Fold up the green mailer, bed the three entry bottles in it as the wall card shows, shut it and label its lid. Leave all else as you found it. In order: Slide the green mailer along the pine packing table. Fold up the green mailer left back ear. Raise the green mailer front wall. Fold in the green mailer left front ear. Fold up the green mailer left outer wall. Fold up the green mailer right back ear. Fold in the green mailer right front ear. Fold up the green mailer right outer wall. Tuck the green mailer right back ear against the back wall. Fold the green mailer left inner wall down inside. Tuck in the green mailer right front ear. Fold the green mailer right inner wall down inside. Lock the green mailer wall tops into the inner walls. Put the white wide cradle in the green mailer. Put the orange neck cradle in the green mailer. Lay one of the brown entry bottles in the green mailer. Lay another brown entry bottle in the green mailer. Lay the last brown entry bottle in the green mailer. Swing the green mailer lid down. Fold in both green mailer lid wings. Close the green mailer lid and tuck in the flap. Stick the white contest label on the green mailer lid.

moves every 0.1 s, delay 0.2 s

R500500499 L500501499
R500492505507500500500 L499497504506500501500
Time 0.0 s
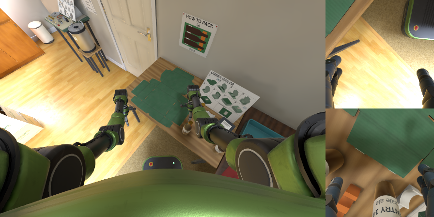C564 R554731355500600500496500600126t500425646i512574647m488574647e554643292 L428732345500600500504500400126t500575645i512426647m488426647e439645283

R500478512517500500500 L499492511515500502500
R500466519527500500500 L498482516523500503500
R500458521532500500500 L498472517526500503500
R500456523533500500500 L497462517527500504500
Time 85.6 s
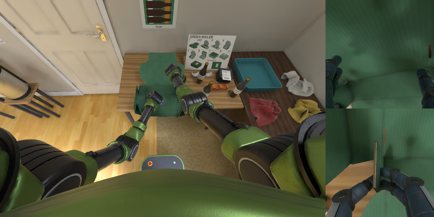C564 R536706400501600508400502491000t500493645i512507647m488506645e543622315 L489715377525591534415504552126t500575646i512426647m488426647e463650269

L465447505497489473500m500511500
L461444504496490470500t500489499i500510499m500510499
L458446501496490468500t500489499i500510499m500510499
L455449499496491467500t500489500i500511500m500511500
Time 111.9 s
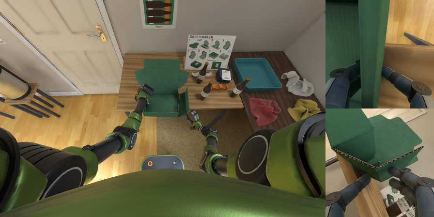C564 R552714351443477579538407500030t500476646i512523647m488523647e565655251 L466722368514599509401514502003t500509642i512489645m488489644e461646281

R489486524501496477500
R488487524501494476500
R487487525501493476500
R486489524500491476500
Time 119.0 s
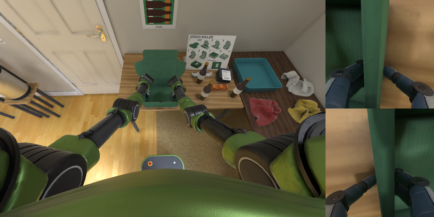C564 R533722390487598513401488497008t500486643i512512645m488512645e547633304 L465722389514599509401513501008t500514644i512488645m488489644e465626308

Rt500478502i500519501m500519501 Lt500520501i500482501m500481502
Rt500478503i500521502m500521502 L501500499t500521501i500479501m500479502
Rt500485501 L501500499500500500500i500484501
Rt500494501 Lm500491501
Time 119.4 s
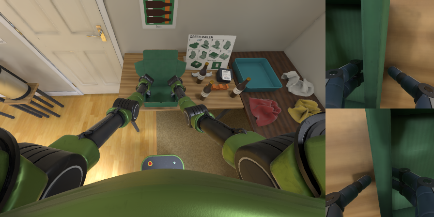C564 R533722390487598513401488497043t500468645i512528646m488528646e547633304 L465722389514599509401514500041t500531645i512472646m488473646e465625308

Ri500504500 Lt500504500i500496500
Rm500502500 Lt500503501i500498500
Rt500499500 Lm500499500
hold
R501492499t500498500 L501492500t500503501m500499500
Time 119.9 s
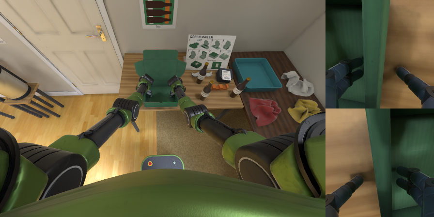C564 R533722390487598513401488497057t500463646i512537647m488537647e547633304 L465722389514599509401514500056t500537645i512464646m488464647e465625308

R501476499 L501477500
R504462500499500500500t500499500 L499462500t500501500
R508455501497499500500 L494456499498500500500t500499499
R517458504493499501500 L485457499495499500500
R526463510489498501500t500501500 L475462502492498500500t500499500
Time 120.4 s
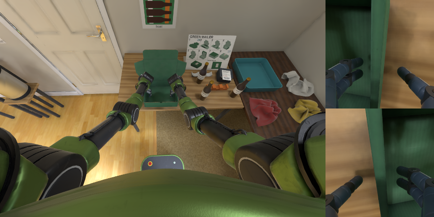C564 R534712390488598512401488497058t500461646i512537647m488537647e548636300 L465712389514599509401514500059t500539646i512463646m488463647e464631302

R528477512488498502500 L473475504492498500500
R520494509491498501500 L482493503
R510509503 L491508500497499500500
R504515499 L499514498
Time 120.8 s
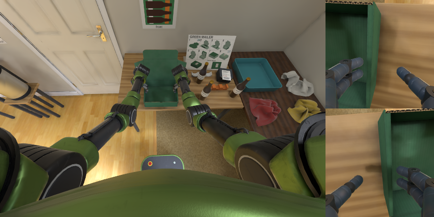C564 R541703393486599500401486496058t500462646i512537647m488537647e551630308 L457702390514599501401514497058t500539646i512463646m488463647e460629305

R502513497 L500512498
L501510498
R501511497 L501510498
Ri500499501
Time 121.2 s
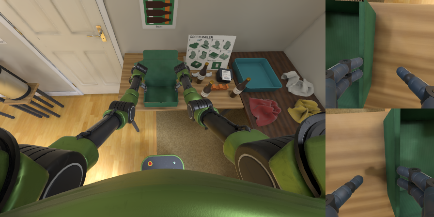C563 R542705395485599500401485496058t500462646i512538646m488538646e551628312 L456705392515599501401515497059t500538646i512462646m488462646e460627309

R501504498m500499501 L501503499i500501501
R501492498 L501491498m500501501
R501480497 L501479498
R501469498i500498501 L502467499
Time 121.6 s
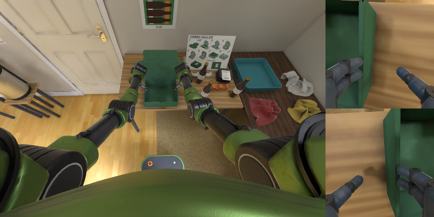C564 R542705395484599499401484496058t500462646i512538646m488538646e551629311 L456705391515599501401515497059t500538646i512462646m488462646e460628308

R501469497i500499500 L502468498
R501479497 L502479497
hold
Ri500501500
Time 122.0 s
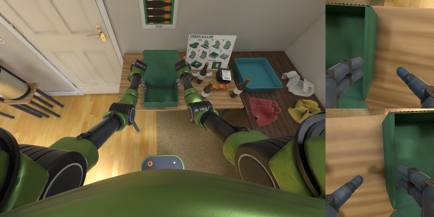C564 R542695393486599499401486496057t500462646i512536647m488537647e551631308 L456695390514599501401514497058t500538646i512463647m488463647e460630304

R501501500
hold
hold
L501500498
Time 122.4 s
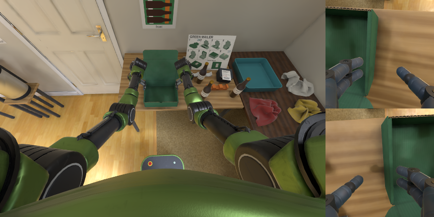C564 R542695393486599499401486496057t500462646i512537647m488537647e551631308 L456694390514599500401514497058t500538646i512463647m488463647e460630304

R501499498
R502499498 L501500498
hold
hold
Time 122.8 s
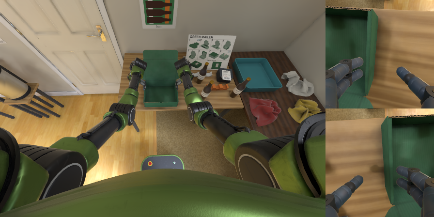C564 R542694393486599499401486496057t500462646i512537647m488537647e551631308 L456694390514599500401514497058t500538646i512463647m488463647e460630304

hold
R508501503502512501500 L495500493501499500500
R515502507503524502500 L489501488501498500500
R522503511504533503500 L484501483502497500500
R523504511504536504500 L483501482502496501500
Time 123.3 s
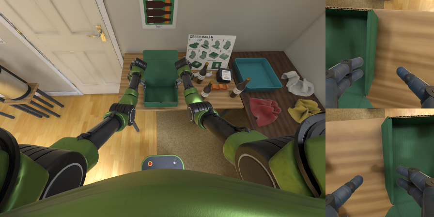C564 R543695394486599501401486502057t500462646i512537647m488537647e552630308 L455694389514599501401514496058t500538646i512463647m488463647e459632302

R524503512504536504500 L483501481501496501500
R524503511504537504500 L484502481501496501500
R524502511504536503500 L484501482501497500500
R523502510504537503500 L484501481502497500500
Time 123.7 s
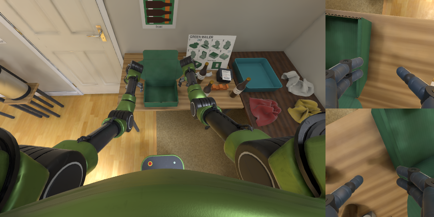C564 R551696399484598513413480545057t500462646i512537647m488537647e556626314 L449694383513599504401513492058t500538646i512463647m488463647e456637296

R523501509504536503500 L484500481502497500500
R523501509504537503500 L484500480502496500500
R523500508503536502500 L484500480
R523499508503537502500 L485501480501497501500
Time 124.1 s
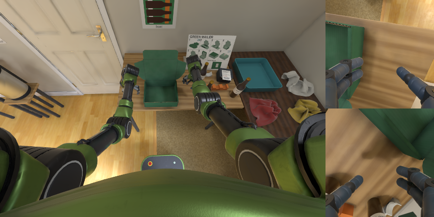C564 R558696403489596524439474575057t500462646i512537647m488537647e560622317 L443694377513599506402514488058t500538646i512463647m488463647e454642289

R523498507503536502500 L485501480501497501500
R523498506503537503500 L485500481502496501500
R522497506502536503500 L485500480502496500500
R522497505502537503500 L485499480502496500500
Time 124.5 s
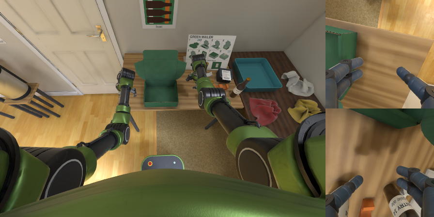C564 R565695405497595530471471591057t500462646i512537647m488537647e564618321 L438695371512599508402513485058t500538646i512463647m488463647e452645282

R522496504502537502500 L485499480502497500500
R522496503502537502500 L486499480502497501500
R523495503502536502500 L486499480502497501500
R522495503501536502500 L486499480502497501500
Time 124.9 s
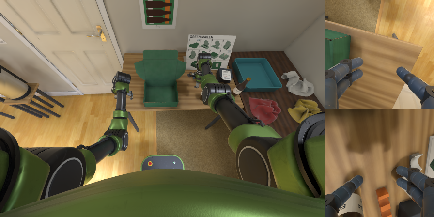C564 R572694407508595531513468594057t500462646i512537647m488537647e569614323 L432694365512599511403514481058t500538646i512463647m488463647e450648275

R522495503501536503500 L486499480502497500500
R522494502501537503500 L486499480502497500500
R522495502501537503500 L486499479502496500500
R523494501501537502500 L486499479502496501500
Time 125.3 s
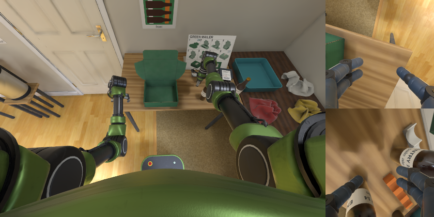C564 R580692408519595526555468577057t500462646i512537647m488537647e573612324 L427694358511598514404514478058t500538646i512463647m488463647e449651268

R522495501500536502500 L486498479502496501500
R523496500500536502500 L486498479502497501500
R523496499500536503500 L487498480502497501500
R523497498500537503500 L487499479502497501500
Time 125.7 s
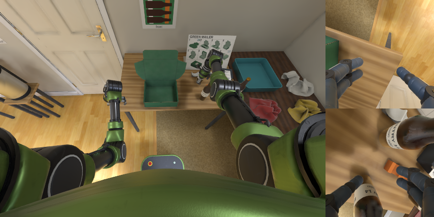C564 R586690408525595518580469551057t500462646i512537647m488537647e577610325 L422693352510598517404514474058t500538646i512463647m488463647e449652262

R523497498499537503500 L487498480502497501500
R523498497499537503500 L487498479502496501500
R524499496498536503500 L487498479
R524500494498536503500 L487498479501496500500
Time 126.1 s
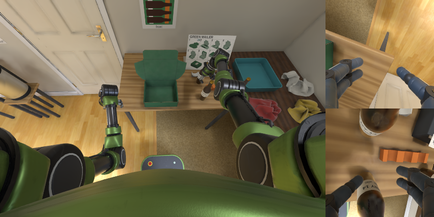C564 R594688407527596506595472513057t500462646i512537647m488537647e581609325 L417692345509598520405514472058t500538646i512463647m488463647e449654255

R524501493498536503500 L487498479502496500500
R524502492498536503500 L487497479502496501500
R525504491497536503500 L488498478502497501500
R526504491497537504500 L488497479502497501500
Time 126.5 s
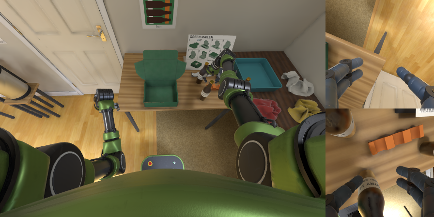C564 R602688404523597491592475469057t500462646i512537647m488537647e585609323 L412691338508597523407515467058t500538646i512463647m488463647e450654249

R526505490496537504500 L488498479502497501500
R526506489496536504500 L488497479502496501500
R526507488496536504500 L488497479502496501500
R527508488496536504500 L488497479502496501500
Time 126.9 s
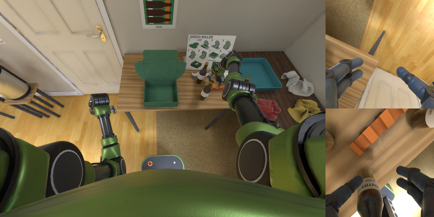C564 R609688399512597479572477434057t500462646i512537647m488537647e591609322 L407690331506597525408515464058t500538646i512463647m488463647e451655244

R527508488496536504500 L488497479502496502500
R527508488496536504500 L488497478502496502500
R527509488496536505500 L489497478502496502500
R525509488496534505500 L489497479502496501500
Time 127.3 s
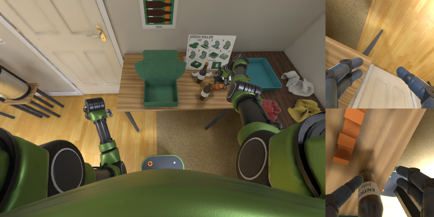C564 R616690395499596473544476414057t500462646i512537647m488537647e596610319 L403689325504596528409515461058t500538646i512463647m488463647e453655238

R519508492497524503500 L493498485
hold
hold
hold
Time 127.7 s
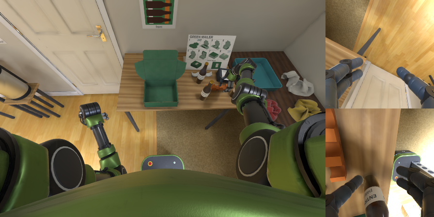C564 R622692391484595472511473404057t500462646i512537647m488537647e599611317 L399688319502595530411515457058t500538646i512463647m488463647e454654235

R503503504500500500500
hold
R504503503
hold
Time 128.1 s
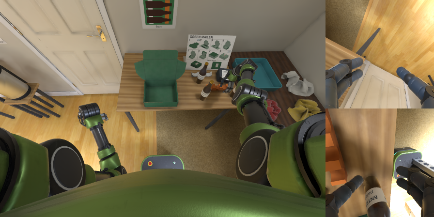C564 R623692390484595472511473404057t500462646i512537647m488537647e599611317 L399688319502596529411515457058t500538646i512463647m488463647e455654235

hold
R504504504 L502501501
hold
hold
hold
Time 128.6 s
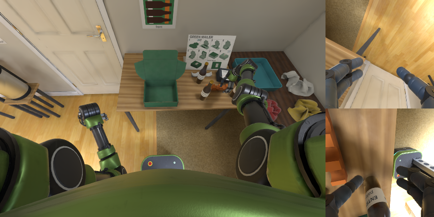C564 R623692391484595472511473404057t500462646i512537647m488537647e600610317 L399688319502596529411515457058t500538646i512463647m488463647e455654235

hold
hold
B505497500
B513493500
B522488499
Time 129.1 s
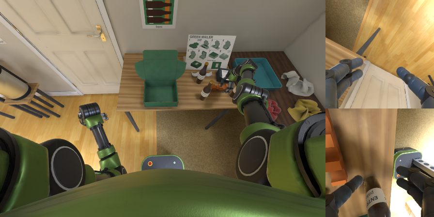C563 R623691391484595472511474404057t500462646i512537647m488537647e600610318 L399688320502595530411515457058t500538646i512463647m488463647e455655236

R505507508 L504501503 B531483499
B540479499
B547476500
R504506507 B551472499
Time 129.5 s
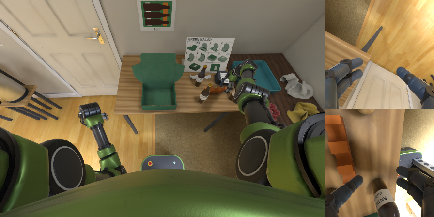C564 R623692391483595472511473404057t500462646i512537647m488537647e599609316 L399688320501595530411514457058t500538646i512463647m488463647e453655234

B555466499
R497502503 B557463499
R495500500 B557466499
R492496498 B555471499
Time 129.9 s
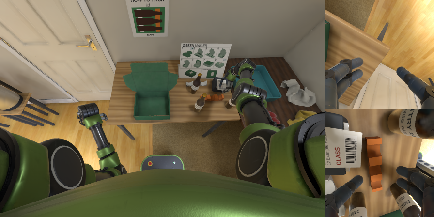C564 R616694392483594472511473404057t500462646i512537647m488537647e588612317 L392688319501596529411514457058t500538646i512463647m488463647e445655236

R489492495500500499500 B553476500
B548480501
B542481500
R504500496500500501500 B535483499
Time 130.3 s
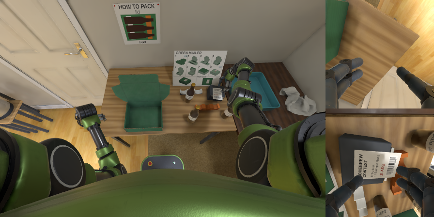C564 R616693390484594471511473404057t500462646i512537647m488537647e589617313 L392690318502596529411515457058t500538646i512463647m488463647e448655236

B527486499
R502500497 B517491500
B508495500
hold
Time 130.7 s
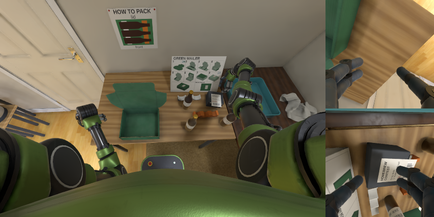C564 R615694390483594471511473405057t500462646i512537647m488537647e587616312 L391689318501596529411514457058t500538646i512463647m488463647e445655234

hold
hold
hold
hold
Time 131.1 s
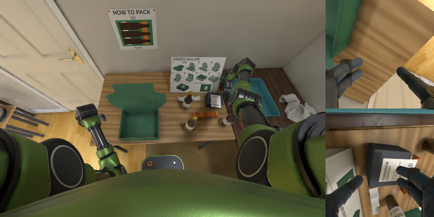C564 R617692391483594471511473404057t500462646i512537647m488537647e590616315 L393689319502595530411515457058t500538646i512463647m488463647e448655237

hold
hold
hold
hold
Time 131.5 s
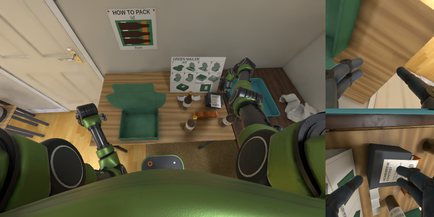C564 R616693390483594471511473404057t500462646i512537647m488537647e589615314 L392689319501596529411514457058t500538646i512463647m488463647e447655236

hold
hold
hold
R480505501501499501500
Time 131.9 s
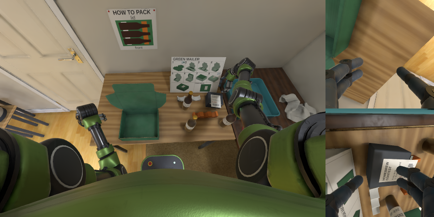C564 R616693391483594471511473404057t500462646i512537647m488537647e590615315 L392689319501596529411514457058t500538646i512463647m488463647e447655236

R460509502502499502500
R443514501502498503500
R439514500502498503500
R438515498502498503500
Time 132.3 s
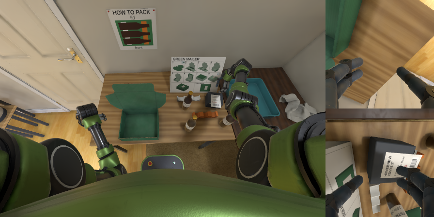C564 R604696391481594473513475404057t500462646i512537647m488537647e584622312 L392689319501596529411514457058t500538646i512463647m488463647e447655236

R439515496503499503500
R440516493503500503500
R440515491503501503500
R440514489502504502500
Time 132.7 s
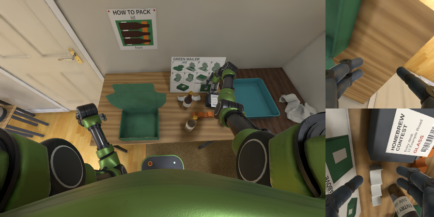C564 R584701390479595475515478404057t500462646i512537647m488537647e574631306 L392689319501596529411514457058t500538646i512463647m488463647e447655236

R443512488502506502500
R459509490
R478505494
hold
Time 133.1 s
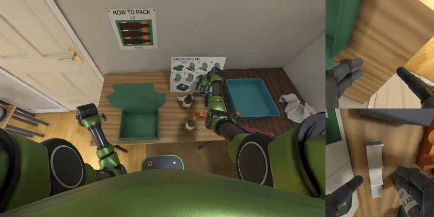C564 R567704387476595478510480403057t500462646i512537647m488537647e566639298 L393689319501596529411515457058t500538646i512463647m488463647e448655236

hold
hold
hold
hold
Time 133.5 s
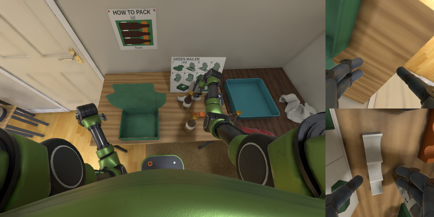C564 R566705387476595478510480403057t500462646i512537647m488537647e565640297 L392689319501596529411514457058t500538646i512463647m488463647e447655236

hold
R498500499
R498499499
hold
hold
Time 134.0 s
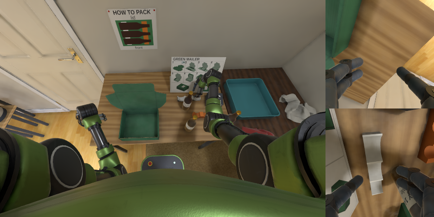C564 R566704387476595478510480403057t500462646i512537647m488537647e565640297 L392689319501596529411515457058t500538646i512463647m488463647e447655236

hold
R501515500
R501529500
R502538499
R502537499500501500500
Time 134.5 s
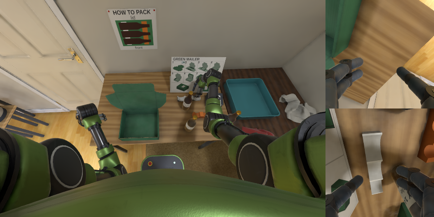C564 R566708387476594478510480403057t500462646i512537647m488537647e565639298 L392689319501596529411515457058t500538646i512463647m488463647e447655236

R501534499
R501529499
R500519499
hold
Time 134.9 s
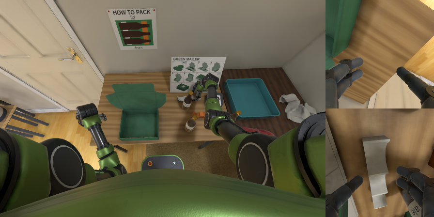C564 R566718387475594478510480403057t500462646i512537647m488537647e566637301 L392689319501596529411514457058t500538646i512463647m488463647e447655236

hold
hold
Rt500499500
hold
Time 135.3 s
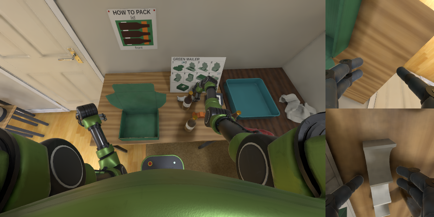C564 R566722387475594478510480402057t500462645i512537647m488537647e566636302 L392689319501596529411515457058t500538646i512463647m488463647e447655236

R500502500
hold
hold
hold
Rt500504501i500496500m500496500
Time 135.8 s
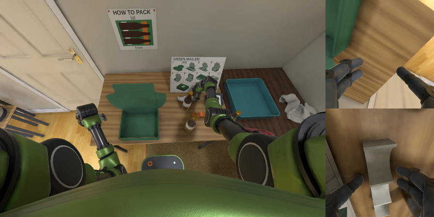C564 R566722387475594478510480402057t500463645i512537647m488537647e566636303 L392689319502596529411515457058t500538646i512463647m488463647e447655236

Rt500512500i500488500m500488500
Rt500512500i500488500m500488500
Rt500502499i500498499m500498499
Rt500507498i500494498m500494498
Rt500512496i500491497m500489497
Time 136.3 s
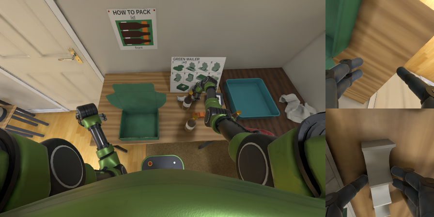C564 R566722387475594478510480402039t500471645i512528646m488528647e566636302 L392689319501596529411514457058t500538646i512463647m488463647e447655236

Rt500517495i500487497m500486497
Rt500514496i500491498
Rt500509498i500497500m500488497
hold
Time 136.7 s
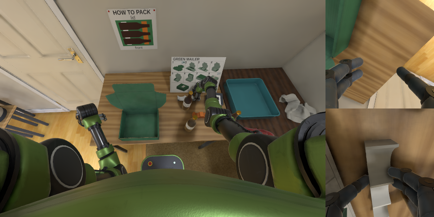C564 R566722387475594478509480402032t500475644i512523645m488528647e566636303 L392689319501596529411515457058t500538646i512463647m488463647e447655236

hold
R500493499
R500484499
R500473499
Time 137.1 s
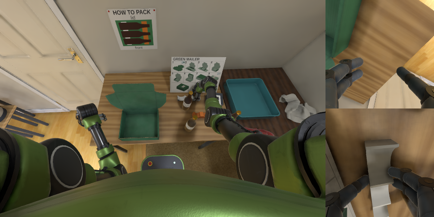C564 R566722387476594478510480403033t500475644i512523645m488528647e566636302 L392689319501596529411514457058t500538646i512463647m488463647e447655236

R500465501500498499500
R498462509503490493500
R496462519505481487500m500487497
R494463525507474482500
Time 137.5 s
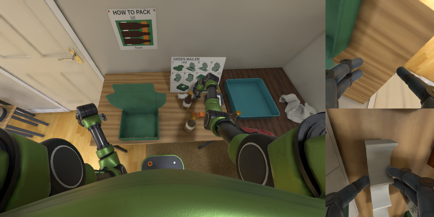C564 R566710389480596479514481403033t500475644i512523645m488528647e565638299 L392689319501596529411514457058t500538646i512463647m488463647e447655236

R494463527508471480500
R494463526508470480500
R494463524507470480500
R493463522506470480500
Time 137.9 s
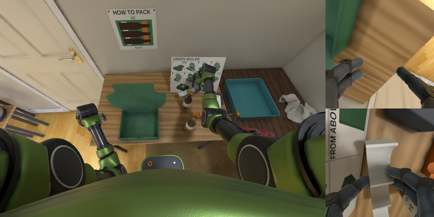C564 R565699396505599484538484409033t500475644i512522645m488528647e560636303 L393689319501596529411514457058t500538646i512463647m488463647e447655236

R493464520506470480500
R493466516506469479500
R493466513505469479500
R491468508504469479500
